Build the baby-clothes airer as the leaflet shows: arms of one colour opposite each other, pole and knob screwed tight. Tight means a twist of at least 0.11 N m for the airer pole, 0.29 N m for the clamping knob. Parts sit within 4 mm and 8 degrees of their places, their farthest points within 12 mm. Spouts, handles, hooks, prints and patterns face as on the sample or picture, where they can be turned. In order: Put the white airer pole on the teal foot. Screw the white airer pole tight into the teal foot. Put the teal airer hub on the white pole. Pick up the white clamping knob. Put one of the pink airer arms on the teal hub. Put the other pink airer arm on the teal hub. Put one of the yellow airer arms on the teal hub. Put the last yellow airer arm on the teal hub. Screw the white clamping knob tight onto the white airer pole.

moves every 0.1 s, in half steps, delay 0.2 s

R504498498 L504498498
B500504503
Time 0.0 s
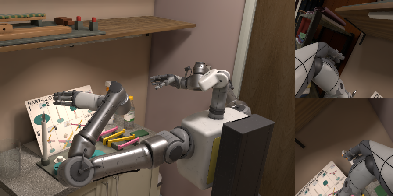C521 R520639664405526484484503599104t509490633i525612635m507613635r489613631e623653709 L429633575433536566575531559104t509510633i525388635m506387635r489387631e452664487

B500514510
L501498497 B500527521
B499540531
B498551539
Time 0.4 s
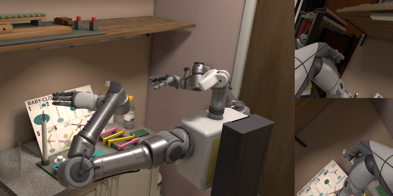C521 R517639662405526482482503598104t509490633i525612635m507613635r489613631e620653708 L427633571432536564573532560104t509510633i525388635m506387635r489387631e451664484

R494498492 B497559545
B497563549
B497563549
B498560546
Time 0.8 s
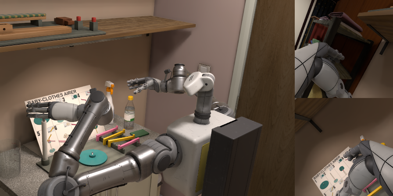C521 R484639634408526470469503595104t509490633i525612635m507613635r489613631e579653694 L407633532424536555565531569104t509510633i525388635m506387635r489387631e444664448

B498554542
B499545535
B499533525
B500519515
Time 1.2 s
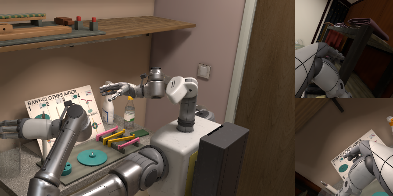C521 R458639606413526459458503591104t509490633i525612635m507613635r489613631e546653678 L394634495418536545556531577104t509510633i525388635m506387635r489387631e441664417

hold
hold
hold
hold
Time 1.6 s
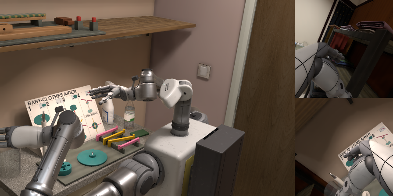C521 R454639600414526457456503590104t509490633i525612635m507613635r489613631e539653673 L392633487417536543554531578104t509510633i525388635m506387635r489387631e441663410

hold
hold
hold
hold
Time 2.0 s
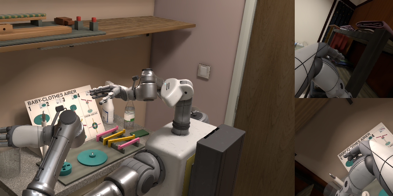C521 R453639600414526457456503590104t509490633i525612635m507613635r489613631e539653673 L392633487417536543554531578104t509510633i525388635m506387635r489387631e441664411

hold
hold
hold
Lr500501500
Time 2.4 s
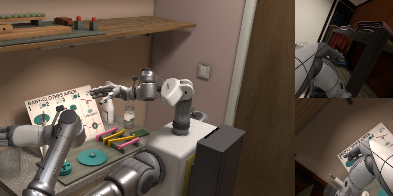C521 R454639601414526457456503590104t509490633i525612635m507613635r489613631e539653673 L393633488417536543554531578104t509510633i525388635m506387635r489387631e441664411

Lr499519501
Lr499551488
Li501500500r500567456
Lr501549446
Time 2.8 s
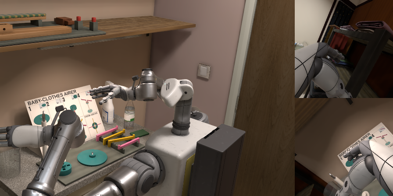C521 R454639600414526457456503590104t509490633i525612635m507613635r489613631e539653673 L392633488417536543554531578104t509510633i525388635m506387635r488409631e441664411

Lr502520457
hold
Lr501501493
Lr500499495
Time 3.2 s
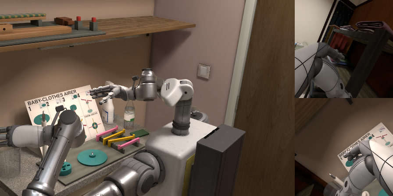C521 R454639600414526457456503590104t509490633i525612635m507613635r489613631e539653673 L392633488417536543554531578104t509510633i526388635m506387635r489457578e441664411

Rr500499500
Rr499481501
Rr499449488
Ri501500500r500433456
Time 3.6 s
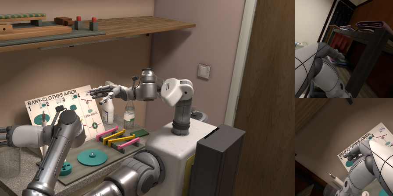C521 R454639600414526457456503590104t509490633i525612635m507613635r489612631e539653673 L392633488417536543554531578104t509510633i526388635m506387635r489457572e441664411

Rr501451446
Rr502480457
hold
Rr501499493
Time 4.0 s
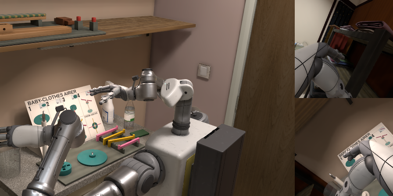C521 R454639600414526457456503590104t509490633i526612635m507613635r488543586e539653673 L392633488417536543554531578104t509510633i526388635m506387635r489457572e441664411

Rr500501495
Le493508508
Le484522512
Le480526519
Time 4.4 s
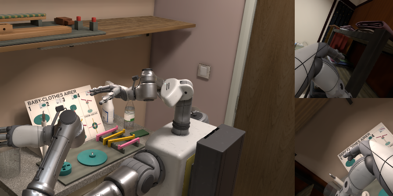C521 R454639600414526457456503590104t509490633i526612635m507613635r489543573e539653673 L392633488417536543554531578104t509510633i526388635m506387635r489457572e441664411

R506506504502498499500t501505501i500496501m500497500 L503502507502502499500t501495501i500504501m500503500
R511516508503494496500t501508501i500493501m500493500 L508506521503508496500t501492501i500507501m500507500e495494504
R518534518505490491500t502511500i500490500m500490500 L514512542505516493500t502489500i500510500m500510500e506466490
R525554528507486488500t502511500i500490500m500489500e537518513 L520520564508522489500t502489500i500510500m500511500e507450492
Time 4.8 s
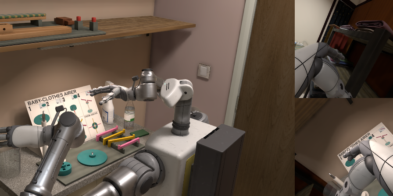C521 R454641601415528456454502589098t509494634i526608636m507610635r489543572e541654674 L393634489419536545556530577098t509506634i526392636m506390635r489457572e438667413

R531570536510480484500t502510500i500491499m500489500e606540522 L521528581509526487500t502490500i500510500m500511500
R530584543512476483500t502509500i500491500m500489500 L513534591506530486500t502491500i500510500m500511500
R532590547514474482500t502510500i500490500m500489500 L508536598506530488500t502490500i500510500m500511500
R535590541514474482500t502511500i500489500m500489500 L510536604503530492500t502490500i500510500m500511500
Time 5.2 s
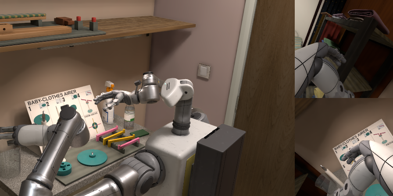C521 R459652606422538449446502584075t511506634i526597635m506598635r489543572e553659677 L396639503429539558569522569075t511494634i526403636m506402635r489457572e438659413

R534584537515476484500t502510500i500489500m500489500 L509534596501526493500t500497500i500501500m500502500e494402525
R530572534514480487500t500503500i500499500m500498500r500500499 L507530579501522493500t501483498i499507499m500508498r500500497e473460535
R526562530512482488500t501517498i499492499m500492498r500500497 L504526569502520495500t500501500i500502500m500502500r500500499e448524545
R523564529512482488500t500499500i500498500m500498500r500500499 L501530575503522496500t500499500i500502500m500502500e432562557
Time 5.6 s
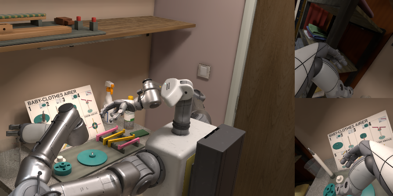C521 R466671614437551442433501574050t513518634i526584636m506584635r489543572e578664678 L398646523443541571581516556057t513485634i526412636m506412635r489457572e436643417

R526576532515480486500t500501500i500496500m500497500r500500501 L497536586503526496500i501500500m500499501r500500501
R531586536518478487500 L495542596505530496500r500500501
R534588539520476486500r500500501 L494546598507532497500t500501500i500501500
R534584537519476489500 L491548596512534497500
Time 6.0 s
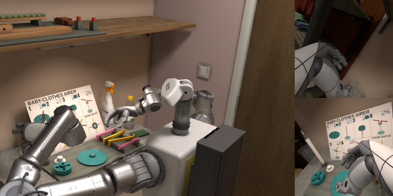C521 R472688621452564440422501563044t514521634i526581635m506581635r489543571e593663675 L398655543459542581591512540051t513482634i526415635m506415635r489457571e422656431

R531576532517478489500 L487552593513536496500
R525564524515482490500 L483554593513536494500e485592538
R518546518513488494500 L482554591513536494500e490596545
R512528510507492497500 L483552588513534494500e492580544
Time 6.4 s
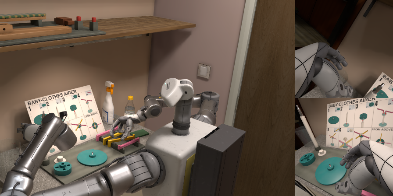C521 R479705628467574442413500550044t514521634i526581635m506581635r489543571e599664674 L396665563482536591598507517052t513483634i526415636m506415635r489457571e416673440

R506512504 L484548581512530492500
L488540566510526493500
L490528547507520497500
L493518528504512498500
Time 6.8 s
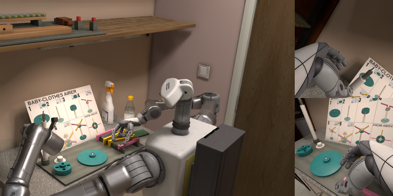C521 R480709630470576443412500547044t514521634i526581635m506581635r489543571e600665673 L394674580502530595600501497052t513483634i526415636m506415635r489457571e415684447

hold
L500500500
hold
hold
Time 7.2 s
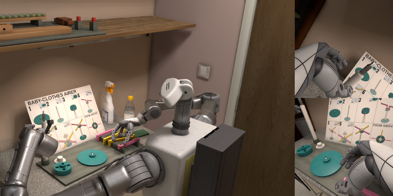C521 R480709630470576443412500547044t514521634i526581635m506581635r489543571e600665673 L393677585510528595599500490052t513483634i526415636m506415635r489457571e414687451

hold
L501498497
R503496496 L503496496
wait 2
L501498497
hold
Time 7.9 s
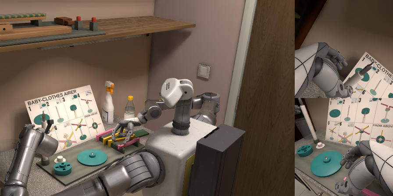C521 R480709629470576443412500547044t514521634i526581635m506581635r489543571e600665673 L393677585510528595599500490052t513483634i526415636m506415635r489457571e414687451

Lt500499500i500502500m500501500
L503500510t501495500i500505500m500505500
L506502522i500505500
L506506535i500506500m500505500
L507508541t501496500i500504500m500505500
L507506537i500503500
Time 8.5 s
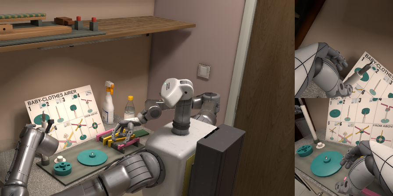C521 R480709629470576443412500547044t514521634i526581635m506581635r489543571e600665673 L393677587510528596599500490044t514480634i526419636m506419635r489457571e414688453

L507502528t501497500
L504500513t500493499i500505499m500503499r500500499
Lt500501500i500501500m501500500r500500501
Lt500498500i500501500m500501500r499500500
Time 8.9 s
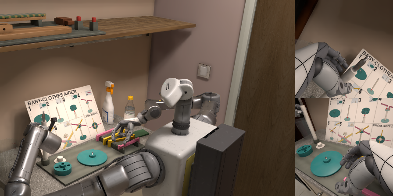C521 R480709630470576443412500547044t514521634i526581635m506581635r489543571e600665673 L394679594510528595599500490036t514476634i526424636m506424635r489457571e412692461

Lt500502501i500498501m500499501r500500501
Li500501500m500501500
L502500499t500497500i500505500m500504500
Lt501495500i500506500m500505500
Lt501495500i500506500m500505500
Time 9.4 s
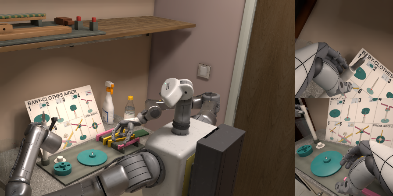C521 R480709629470576443412500547044t514521634i526581635m506581635r489543571e600665673 L394679595510528595599500490033t514475634i526425636m507425635r489457572e412692462

Lt501496500i500506500m500505500
Lt501496500i500506500m500505500
Lt501496500i500506500m500505500
Lt500501500i500501499m500505500
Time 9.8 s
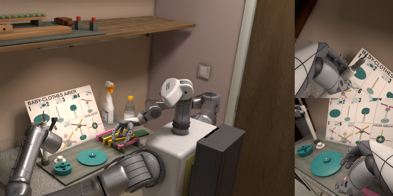C521 R480709629470576443412500547044t514521634i526581635m506581635r489543571e600665673 L394679595510528595599500490021t515469634i526433636m507431635r489457572e412692462

Lt500496499i499504499m500502499r500500499
Lt501486496i498507497m500504497r500500497
Lt503476493i498511497m500507496
Lt503475492i498512496m499509496r500500497
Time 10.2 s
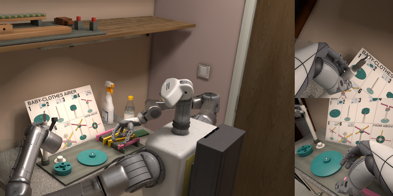C521 R480709629470576443412500547044t514521634i526581635m506581635r489543571e600665673 L394679595510528595599500490019t515470634i526435636m507434636r489457571e412692462

L501496497t502477492m499510496r500500497
L501480497t502478493i498513496r500500497
L501460497t502478493r500500497
L504438498t502478493i498513495r500500497
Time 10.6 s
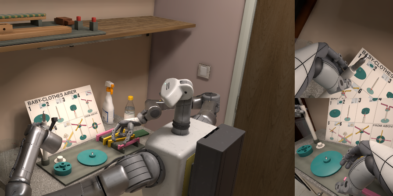C521 R480709629470576443412500547044t514521634i526581635m506581635r489543571e600665673 L394679595510528595599500490017t516467634i526435636m506434635r489456567e412692462

L506426499500502500500t502478492r500499497
L534436510500510500500t502477492r500499497
L564458522500520500500t502477492r500499497
L589480532500526500500t502477493r500499498
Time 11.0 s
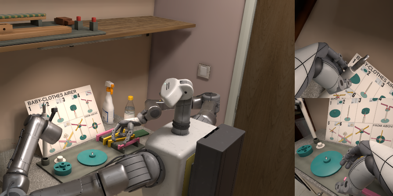C521 R480709629470576443412500547044t514521634i526581635m506581635r489543571e600665673 L395666595511528595599500489017t516468634i526435636m506434635r489456564e409686464

L602492535500530500500t502478493
L607496537500532500500t502477493r500498499
L607496537500532500500t502477492
L607496537500532500500t502477492
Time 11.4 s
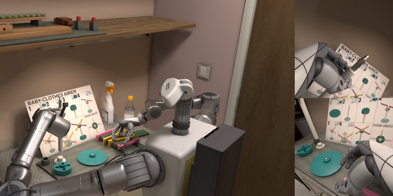C521 R480709629470576443412500547044t514521634i526581635m506581635r489543571e600665673 L417663603530528591595500468017t516468634i526435636m506434635r489454561e407683472

L605496538500532500500t502477492
L599498534500530500500t501477492
L588500531500526500500t501477492
L561512520502518499500t501477492
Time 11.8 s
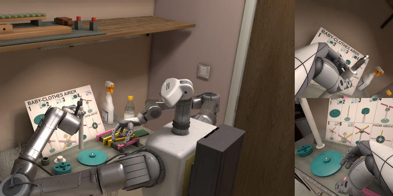C521 R480709629470576443412500547044t514521634i526581635m506581635r489543571e600665673 L436663610547529583587500451016t516467634i526435636m506434635r489453560e406684480

L533522508502510499500t501477492
L511520499t501477492
Lt501477492
Lt501477492
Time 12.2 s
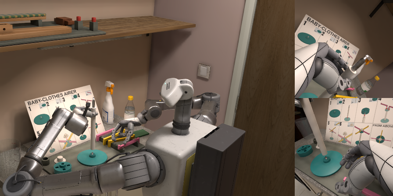C521 R480709630470576443412500547044t514521634i526581635m506581635r489543571e600665673 L447666614556528578581500442016t516467634i526435636m506434635r489453560e406686488

L501498497t501477492
L501500497t501477492
L501504497t501477492
L499508498498500501500t501477492
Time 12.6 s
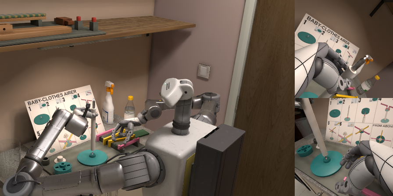C521 R480709630470576443412500547044t514521634i526581635m506581635r489543571e601665673 L447666614556528578581500442016t516467634i526435636m506434635r489453560e407687488

L499510498t501477492
L499508498t501477492
Lt501477492
L501500497t501477492
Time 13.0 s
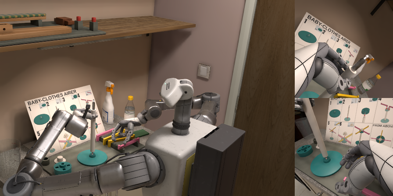C521 R480709630470576443412500547044t514521634i526581635m506581635r489543571e601665673 L447668614556529578581500442016t516467634i526435636m506434635r489453560e407688487

Lt501477492
Lt501477492
Lt501477492
L500500496t501477492
L502502495t501477492
L502504495t501477492
L501504497t501477492
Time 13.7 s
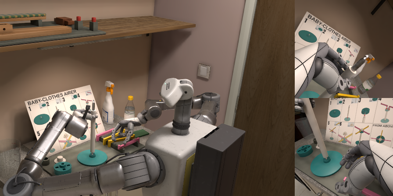C521 R480709630470576443412500547044t514521634i526581635m506581635r489543571e600665673 L447669614556529578581500442016t516467634i526435636m506434635r489453560e407688487

L501504497t500477492
L501504497t500477492
Lt500477492
Lt500477492
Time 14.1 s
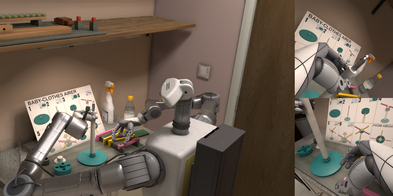C521 R480709630470576443412500547044t514521634i526581635m506581635r489543571e600665673 L447670614556529578581500442016t516467634i526435636m506434635r489453560e407689487

Lt500477492
Lt500477492
Lt500477492
L501502497500506500500t500477492
L501506497500512500500t500477492
L497506499500520500500t500477492
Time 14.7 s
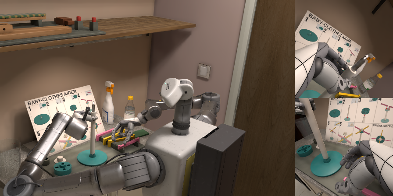C521 R480709630470576443412500547044t514521634i526581635m506581635r489543571e600665673 L447671614557529577580500440016t516467634i526435636m506434635r489453560e407689486

L498502501500528500500t500478493
L496500497500520500500t500479493
Lt500479493
L500500496500502500500t500479493
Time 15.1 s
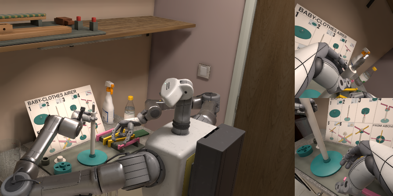C521 R480709630470576443412500547044t514521634i526581635m506581635r489543571e601665673 L447672614567529568571499430017t516467634i526435636m506433635r489453560e406685484

Lt500478493
Lt500479493
Lt500483495i498511497m500508497
L500500496500498500500t500493498i499504499m500503499
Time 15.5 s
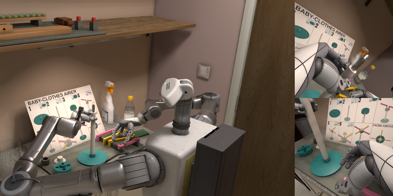C521 R480709630470576443412500547044t514521634i526581635m506581635r489543571e601665673 L447672614568529567570500429017t516467634i526435636m506433635r489453560e406684484

L500500496500494500500t500501500i500499500m500499500
hold
Lt500501500m500499500
Li500499500
L500498496t500502500i500498500m500498500
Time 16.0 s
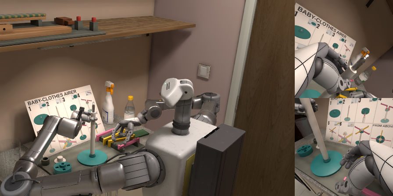C521 R480709630470576443412500547044t514521634i526581635m506581635r489543571e600665673 L447672614567529569572499430021t515469634i526433636m507432636r489453560e406685484

L491494486500502500500t499506500i499492500m500494500r500501503
L480488476500506500500t499509500i499491500m500492500r500502506
L471482467495504504500t499505500i499493499r500503507
L470480466490500512500r500502507
L484482477481496520500t500499500r500501505
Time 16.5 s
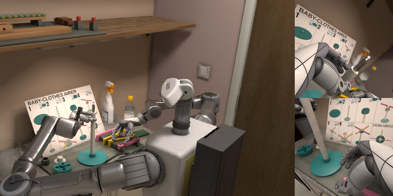C521 R480709630470576443412500547044t514521634i526581635m506581635r489543571e600665673 L444671611568530567570499429035t514476634i526425636m507425636r489455564e406681479

L497486490476494525500
L505488497473494526500
L506492499472494525500r500500501
L506490499471494527500
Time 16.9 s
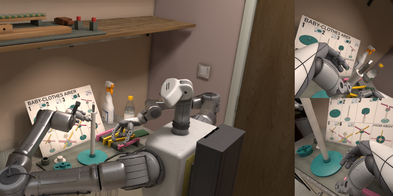C521 R480709629470576443412500547044t514521634i526581635m506581635r489543571e601665673 L440669607562545564572500431036t514476634i525423635m507423636r489456570e404672478

L506490499471494527500
L506488499471494527500
L506490499472494525500
L506492499472494525500
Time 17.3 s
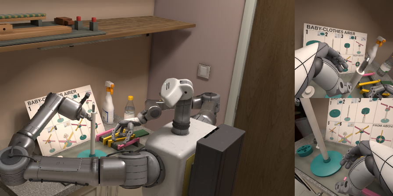C521 R480709629470576443412500547044t514521634i526581635m506581635r489543571e600665673 L441668607549567555575500434036t514476634i525423635m507423636r489456571e403658485

L506492499470494526500
L506492499469494524500
L506492499469494524500
L506492499469494524500
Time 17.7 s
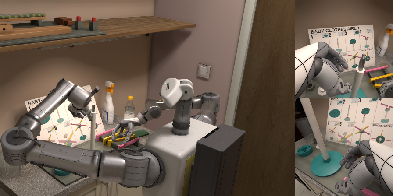C521 R480709630470576443412500547044t514521634i526581635m506581635r489543571e600665673 L441667607534584542578500437036t514476634i525423635m507423636r489456571e404645495

L507492501469494524500
L507494501469494524500
L507494501469494524500
L509494505471494523500
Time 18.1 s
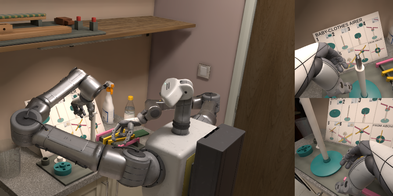C521 R480709630470576443412500547044t514521634i526581635m506581635r489543571e600665673 L441667607518596523581499441036t514476634i525423635m507423636r489456571e408633507

L514496511474494519500
L520498524484498512500
L525500533492500506500
L525502533
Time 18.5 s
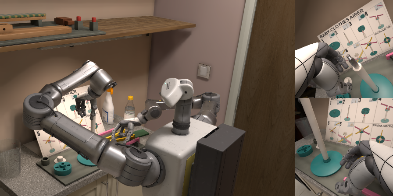C521 R480709630470576443412500547044t514521634i526581635m506581635r489543571e600665673 L443666608501600501583500445036t514476634i525423635m507423636r489456571e416623522

L522502527
L514500515
hold
hold
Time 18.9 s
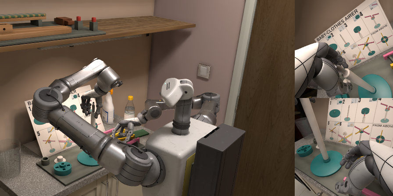C521 R480709630470576443412500547044t514521634i526581635m506581635r489543571e600665673 L448667615500600499583500445036t514476634i525423635m507423636r489456571e419622530

hold
hold
Le502496499
Le508474494
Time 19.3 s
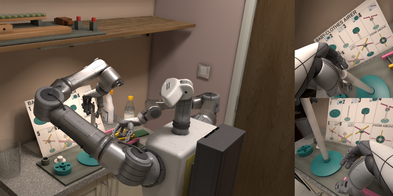C521 R480709630470576443412500547044t514521634i526581635m506581635r489543571e600665673 L448667615500600500583500445036t514476634i525423635m507423636r489456571e419622530

Le518448487
Le525434483
Le530434483
Le533436486
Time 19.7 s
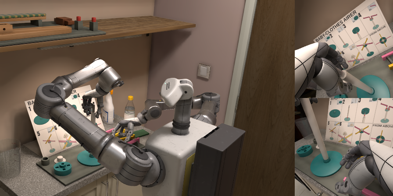C521 R480709630470576443412500547044t514521634i526581635m506581635r489543571e600665673 L448667615500600499583500444036t514476634i525423635m507423636r489456571e421617528

Le526452490
hold
hold
hold
